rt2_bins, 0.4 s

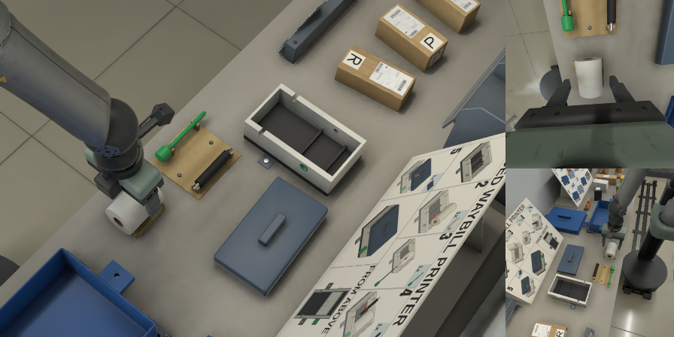R 304 -307 72, 10 0 -99, 0 -100 0, 73. Base. Camera -92 -783 1245, 41 27 -87, 62 -78 5

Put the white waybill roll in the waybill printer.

0 129 128 100 128 128 128 86 128 128 128
